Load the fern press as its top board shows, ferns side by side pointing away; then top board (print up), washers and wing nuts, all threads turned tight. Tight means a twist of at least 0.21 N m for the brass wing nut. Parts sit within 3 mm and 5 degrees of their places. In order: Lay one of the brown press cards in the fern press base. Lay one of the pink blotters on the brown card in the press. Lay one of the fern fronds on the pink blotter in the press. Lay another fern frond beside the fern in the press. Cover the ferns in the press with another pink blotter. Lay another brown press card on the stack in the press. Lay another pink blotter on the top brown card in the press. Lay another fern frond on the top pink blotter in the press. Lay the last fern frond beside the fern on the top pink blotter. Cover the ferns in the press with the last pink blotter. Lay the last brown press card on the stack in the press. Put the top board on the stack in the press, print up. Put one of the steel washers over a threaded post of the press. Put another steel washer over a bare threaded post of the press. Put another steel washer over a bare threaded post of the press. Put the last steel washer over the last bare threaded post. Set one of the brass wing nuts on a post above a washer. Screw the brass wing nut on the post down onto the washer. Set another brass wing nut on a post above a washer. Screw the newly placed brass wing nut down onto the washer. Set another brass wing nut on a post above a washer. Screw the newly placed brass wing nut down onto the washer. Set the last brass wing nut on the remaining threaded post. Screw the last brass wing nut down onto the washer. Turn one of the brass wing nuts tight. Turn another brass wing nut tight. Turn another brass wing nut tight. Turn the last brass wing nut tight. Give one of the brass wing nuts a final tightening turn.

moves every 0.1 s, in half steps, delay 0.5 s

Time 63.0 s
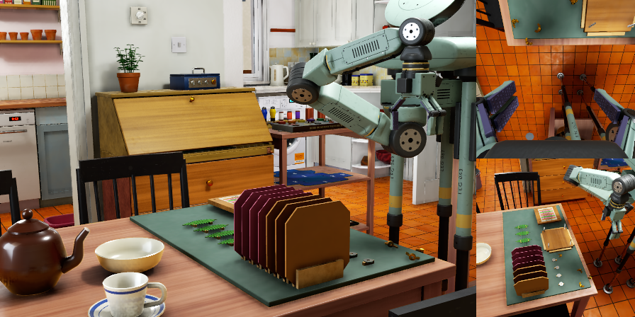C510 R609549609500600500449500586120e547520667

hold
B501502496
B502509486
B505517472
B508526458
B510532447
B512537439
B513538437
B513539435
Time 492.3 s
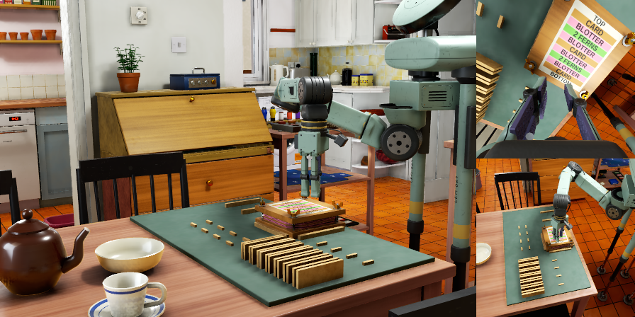C510 R550583609499600500550500586030e539530698

R502500499
hold
hold
hold
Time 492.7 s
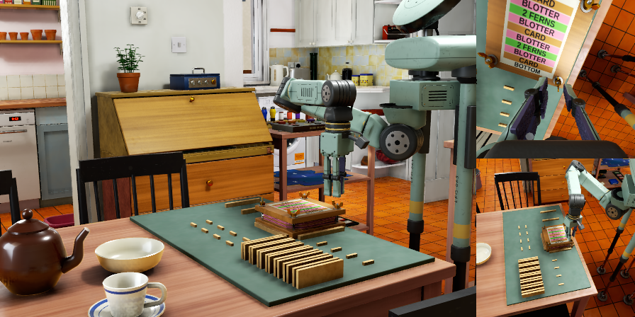C510 R563587617499600500564501577027e541531705

R498508501500504500500
R498516501500510500500
R500522503500510500500
R500522503501508502500
R498522501
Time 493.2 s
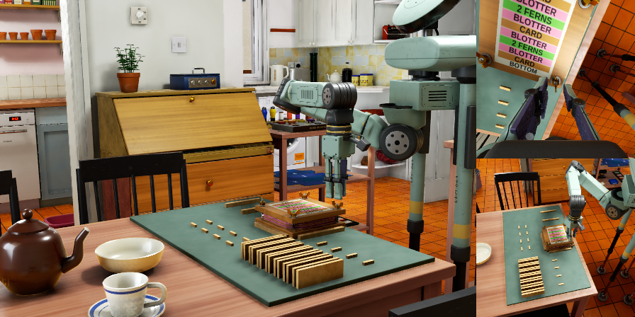C510 R564587617500600500564500577027e541531705

R500522500
R500514500
hold
hold
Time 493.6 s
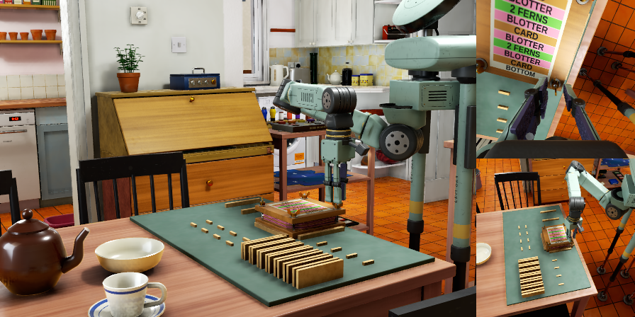C510 R564591618500600500568500573027e541531705

R500500500500500500473
hold
hold
hold
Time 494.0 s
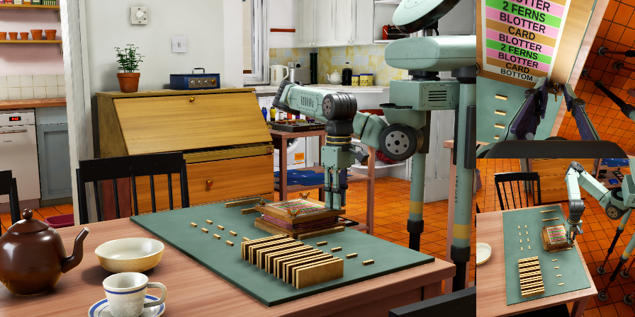C510 R564594618499600500569500572027e540532705

hold
hold
hold
hold
R500500500500504500500
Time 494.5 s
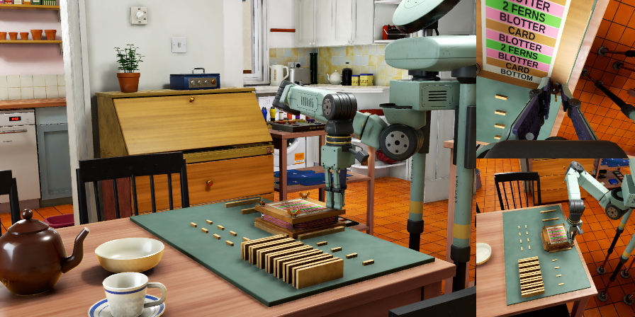C510 R564594618499600500569500572013e540532705

R500500500500526500500
R500500500500552500500e496510498
R500500500500568500500
R500500500500572500500e500500500
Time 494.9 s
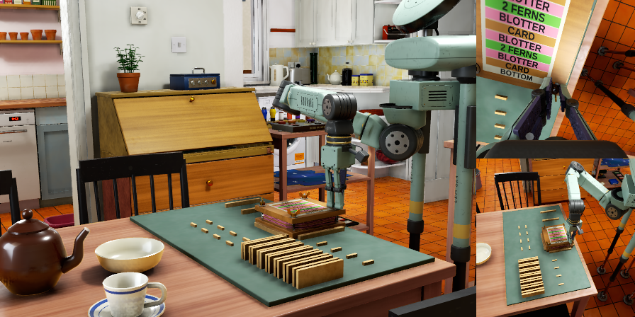C510 R564594618499600500569500572011e540532705

R500500500498570501500e497508500
R500500500498570501500
R500500500498570501500e503494500
R500500500500568500500e497508500
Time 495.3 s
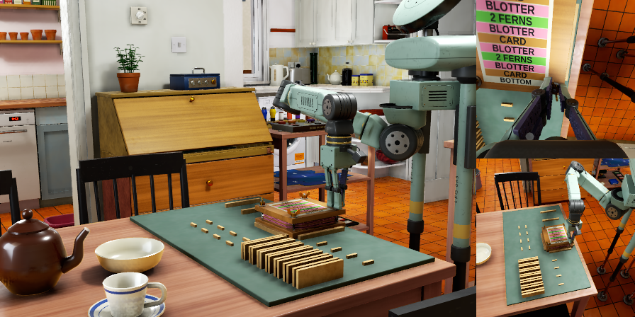C510 R564594618500600501584500554011e540532705

R500500500500554500500e494514499
R500500500500538500500
R500500500498528501500
R500500500498524501500
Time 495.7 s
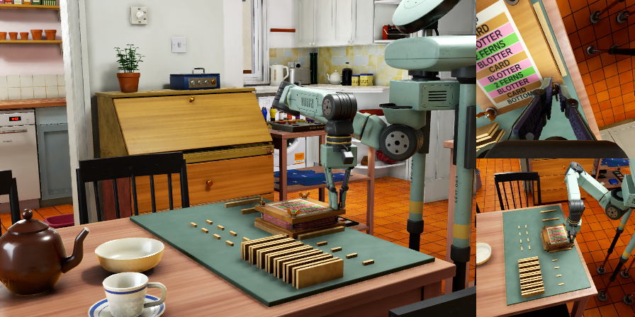C510 R564594618500600500600500508011e540533705

R500500500500524500500
R500500500500524500500
R500500500500526500500
R500500500501526502500e500496500
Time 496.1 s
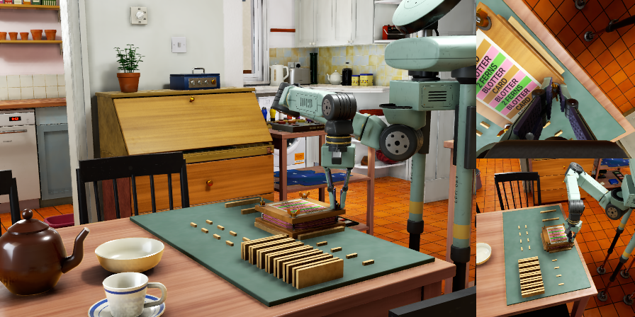C510 R564594618500600501597500475011e539534704

R500500500501526502500e495508496
R500500500500524500500e490522497
R500500500500524500500
R500500500501526502500e499500498
